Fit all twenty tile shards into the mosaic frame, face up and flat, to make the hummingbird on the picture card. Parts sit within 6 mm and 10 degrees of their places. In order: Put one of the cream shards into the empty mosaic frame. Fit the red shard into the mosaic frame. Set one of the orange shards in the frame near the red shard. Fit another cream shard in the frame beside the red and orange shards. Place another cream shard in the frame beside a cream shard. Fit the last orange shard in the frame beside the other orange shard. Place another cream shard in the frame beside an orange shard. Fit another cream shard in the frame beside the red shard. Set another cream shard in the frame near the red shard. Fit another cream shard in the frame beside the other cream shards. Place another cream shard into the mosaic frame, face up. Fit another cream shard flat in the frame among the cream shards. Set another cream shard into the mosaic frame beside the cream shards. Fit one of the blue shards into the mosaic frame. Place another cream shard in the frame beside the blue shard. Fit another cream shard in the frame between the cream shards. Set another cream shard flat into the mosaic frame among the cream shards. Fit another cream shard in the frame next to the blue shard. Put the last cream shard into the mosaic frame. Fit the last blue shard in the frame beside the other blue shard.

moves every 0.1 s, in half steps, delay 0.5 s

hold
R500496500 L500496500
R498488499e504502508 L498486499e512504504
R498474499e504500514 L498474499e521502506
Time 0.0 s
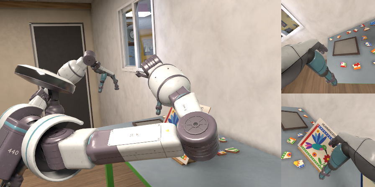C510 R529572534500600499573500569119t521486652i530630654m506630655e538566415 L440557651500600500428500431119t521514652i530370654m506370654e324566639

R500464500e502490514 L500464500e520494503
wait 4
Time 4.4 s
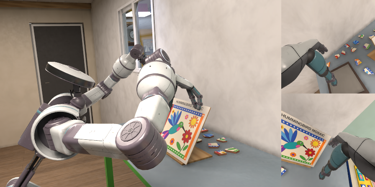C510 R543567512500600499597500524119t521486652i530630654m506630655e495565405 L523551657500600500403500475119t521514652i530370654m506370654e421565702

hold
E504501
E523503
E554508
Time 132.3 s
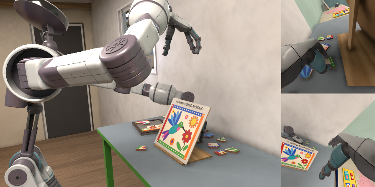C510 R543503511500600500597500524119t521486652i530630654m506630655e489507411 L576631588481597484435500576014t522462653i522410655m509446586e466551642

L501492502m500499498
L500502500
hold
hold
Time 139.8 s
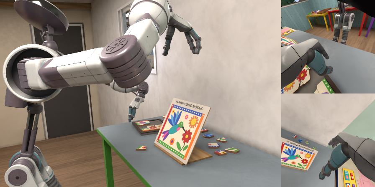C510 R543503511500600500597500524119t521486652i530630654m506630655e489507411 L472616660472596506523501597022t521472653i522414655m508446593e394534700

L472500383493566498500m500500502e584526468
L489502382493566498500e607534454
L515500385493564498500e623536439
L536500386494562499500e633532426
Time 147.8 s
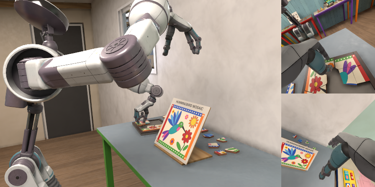C510 R543503512500600500597500524119t521486652i530630654m506630655e489507411 L493622665493598518591499541013t522464652i524419654m509444579e426526689

L501506502
L498508501
L498508501
hold
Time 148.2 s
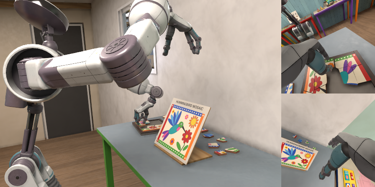C510 R543503511500600500597500524119t521486652i530630654m506630655e489507411 L493625664494598518591498541013t522464652i524419654m509444579e426527688

L500502500
hold
hold
hold
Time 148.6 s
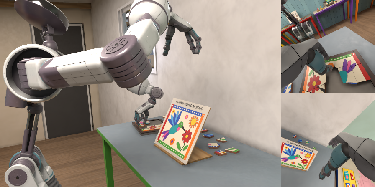C510 R543502511500600500597500524119t521486652i530630654m506630655e489507411 L493626665494598518591498541013t522464652i524419654m509444579e427528688

L500502500t501487496i501513496
Lt500494498i500506498m500501505
Lt500502500i499499500m500501510
Lt500504501i500496501m500501512
L499496498t500505501i499495501m500500507
L499490498m500500504
L500484500t500501500i500499500
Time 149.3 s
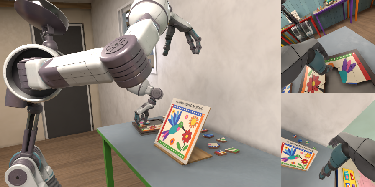C510 R543502511500600500597500524119t521486652i530630654m506630655e489507411 L493627665494598518591498541013t522465652i523419654m509444579e427528688

L500480500e501486502
L500486500
hold
hold
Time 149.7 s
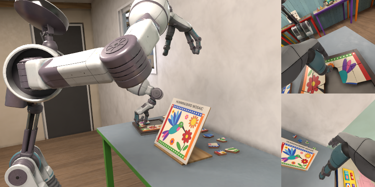C510 R543503511500600500597500524119t521486652i530630654m506630655e489507411 L493626665494598518591498541018t521469653i523415655m509445591e426527688

hold
hold
L498492501500494500500
L497484505500488500500
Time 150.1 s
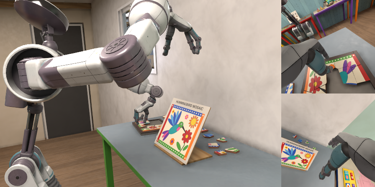C510 R543502511500600500597500524119t521486652i530630654m506630655e489507411 L493623665494598518591498541019t521469653i523415655m509446592e426525689

L493474511497476500500
L487466516496460498500
L482462522496448498500
L482458525495440497500e437484530
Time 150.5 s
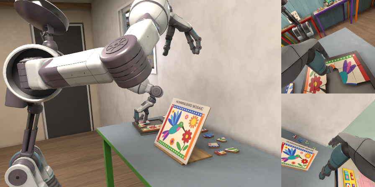C510 R544503511500600500597500524119t521486652i530630654m506630655e489507411 L493623665493598518590498543019t521469653i523415655m509446593e426525689

L480452526495436497500e426480532
L480440526493436495500e414478534
L477432526495436494500
L477424526496436495500
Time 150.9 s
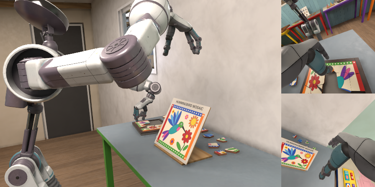C510 R544503511500600500597500524119t521486652i530630654m506630655e489507411 L490616668490598514576498565019t521469653i523415655m509446593e418524693

L476416525496436495500
L476412525498436494500
L476408525499434493500
L476408525499434493500e387480510
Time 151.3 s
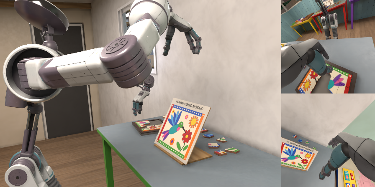C510 R544503512500600500597500524119t521486652i530630654m506630655e489507411 L486606672489599507543498590019t521469653i523415655m509446593e406520698

L478408523499436493500e390482504
L478410523499438493500e396490499
L478416523499438493500
L479418522502440493500
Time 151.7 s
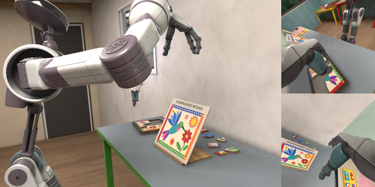C510 R543503512500600500597500524119t521486652i530630654m506630655e489507411 L482588677491600502497498600019t521469653i523415655m509446593e384516704

L481426518502448496500
L486432514502458496500
L492444509500472497500
L497456505502484499500
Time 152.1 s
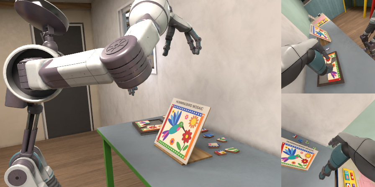C510 R543502511500600500597500524119t521486652i530630654m506630655e489507411 L477566683497600499446499584019t521469653i523415655m509446593e356513704

L500468503
L498480501
hold
L500498500
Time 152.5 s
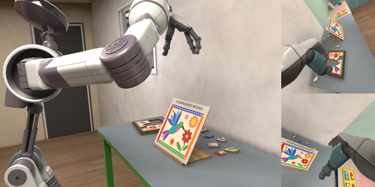C510 R543502511500600500597500524119t521486652i530630654m506630655e489507411 L473552686500600500422500563019t521469653i523415655m509446593e345514703

hold
hold
hold
B501499495
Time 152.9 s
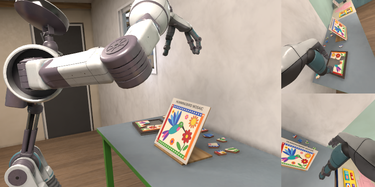C510 R544503511500600500597500524119t521486652i530630654m506630655e489507411 L473547687500600500420500561019t521469653i523415655m509446593e344514703

B504498486
B507497476
B509495466
B512493456
B514492448
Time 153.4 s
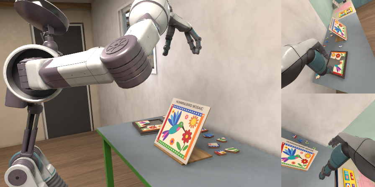C510 R543502511500600500597500524119t521486652i530630654m506630655e488507410 L474547686500600500421500561019t521469653i523415655m509446593e345514703

B516491441
B517490434
B519489428
B520488424
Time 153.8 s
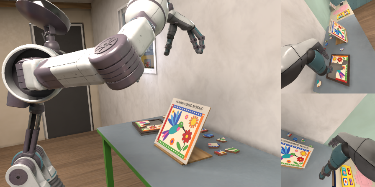C510 R544502497500600499599500516119t521486652i530630654m506630655e483507403 L489547677501600500426500567019t521469653i523415655m509446593e358514703

B521487421
B521487419
B522487419
B521487419
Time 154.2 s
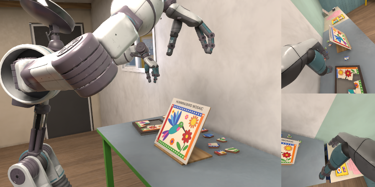C510 R542502458500600500600500495119t521486652i530630654m506630655e461507377 L526547646500600500442500581019t521469653i523415655m509446593e407514698

B521488421
B520488424
B519489429
B517490435
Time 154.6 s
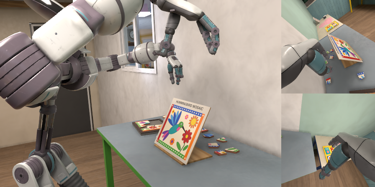C510 R532503421500600500597500475119t521486652i530630654m506630655e439507361 L555547608500600500460500592019t521469653i523415655m509446593e444514687

B515491441
B514492449
B512494457
B509495467
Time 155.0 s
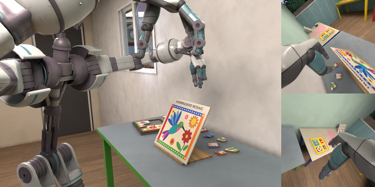C510 R512503383500600500588500453119t521486652i530630654m506630655e408507347 L578547560500600500482500598019t521469653i523415655m509446593e489514662

B506497476
B503498486
hold
hold
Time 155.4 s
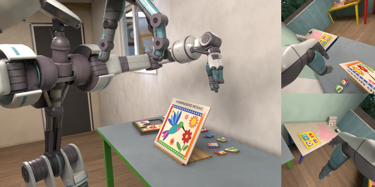C510 R490503357500600500578500438119t521486652i530630654m506630655e377507340 L587547519500600500500500600019t521469653i523415655m509446593e522514632

hold
hold
hold
hold
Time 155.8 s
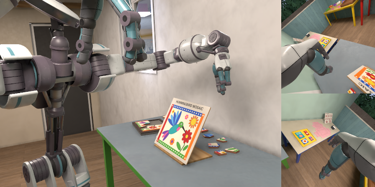C510 R484503351500600500575500434119t521486652i530630654m506630655e370507340 L588547508500600500505500600019t521469653i523415655m509446593e528514624

hold
hold
hold
hold
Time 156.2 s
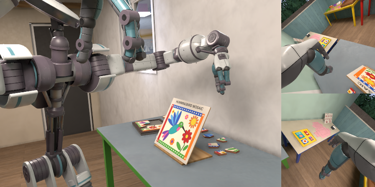C510 R484502352500600500575500434119t521486652i530630654m506630655e370507340 L588547509500600500505500600019t521469653i523415655m509446593e528514624

E505502
E525510
E551519
E568526
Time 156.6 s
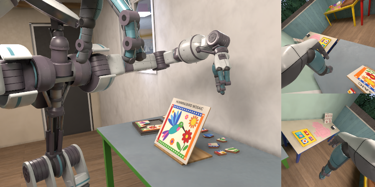C510 R484502352500600500575500434119t521486652i530630654m506630655e370507340 L588547509501600500505500600019t521469653i523415655m509446593e528514624

E563524
hold
hold
hold
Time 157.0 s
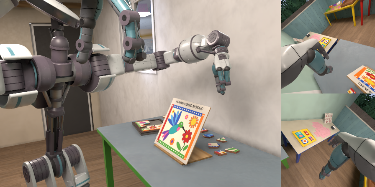C510 R484503352500600500575500434119t521486652i530630654m506630655e370507340 L588547509500600500505500600019t521469653i523415655m509446593e528514624

hold
hold
hold
hold
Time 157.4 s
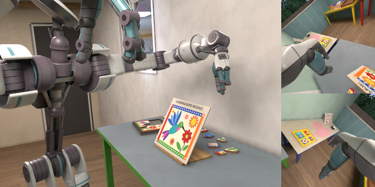C510 R484502352500600500575500434119t521486652i530630654m506630655e370507340 L588547509500600500505500600019t521469653i523415655m509446593e528514624

L501510504t500503500i499498500
L503522513t500505500i499496500
L509538531500498502500
L516552549499494504500
L518570564501494506500
L520584572500494508500
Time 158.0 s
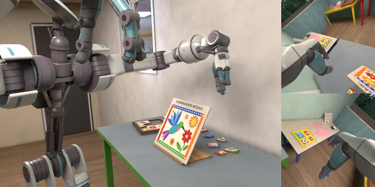C510 R484502352500600500575500434119t521486652i530630654m506630655e370507340 L588548509501600500505500600019t521469653i523414655m509446593e528514624

L524596575500494508500
L524602575501494506500
L522606575501494506500e479512520
L519606576499494506500
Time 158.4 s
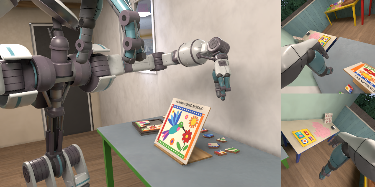C510 R484503352500600500575500434119t521486652i530630654m506630655e370507340 L590556517498600500503500600025t521474653i522411655m509446593e525515627

L515606577499494504500
L508606580
L499598578502498500500
L494592572
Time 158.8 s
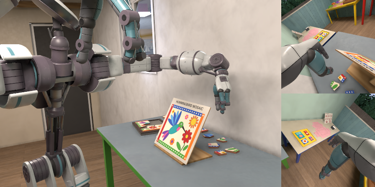C510 R484503352500600500575500434119t521486652i530630654m506630655e370507340 L595577533492600500498500600025t521474653i522411655m509446593e519517633

L492588562
L494582552e497510503
L496568534
L498552518
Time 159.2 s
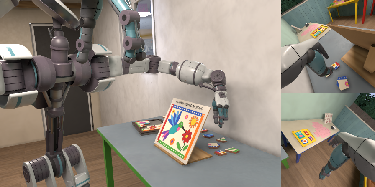C510 R484502352500600500575500434119t521486652i530630654m506630655e370507340 L597603552489599499495500600025t521474653i522411655m509446593e514518636

L498536510
L500518502
L500508498
hold
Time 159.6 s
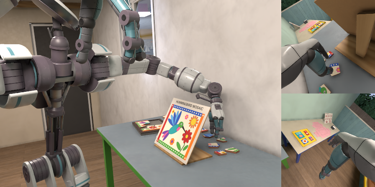C510 R484502352500600500575500434119t521486652i530630654m506630655e370507340 L596619563489599500495500600025t521474653i522411655m509446593e514519636

hold
hold
hold
L498508500
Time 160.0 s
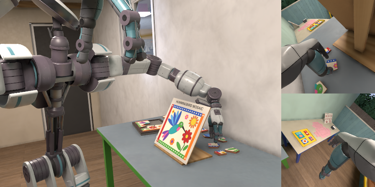C510 R484503352500600500575500434119t521486652i530630654m506630655e370507340 L595625564489599500495500600025t521474653i522411655m509446593e515520635

L497518497498502500500
L497526497
L498526498
L498520498
L500510498
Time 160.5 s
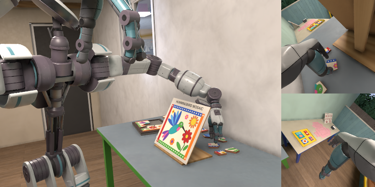C510 R484502352500600500575500434119t521486652i530630654m506630655e370507340 L595626564490599500495500600025t521474653i522411655m509446593e516520635

L500504500
hold
hold
hold
